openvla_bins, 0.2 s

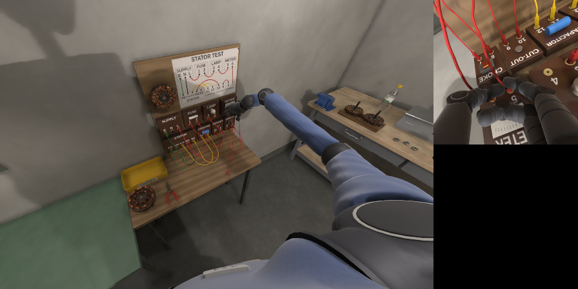R 89 -222 1129, -35 6 94, -93 -17 -33, 0, tips 0 -13 168, 15 3 172, -15 -25 120. Base. Head -20 45. Camera 931, 0 -70 -71

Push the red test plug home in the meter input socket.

127 127 130 128 128 128 0 128 134 124 128 124 127 128 128 128 128 128 128 128 128
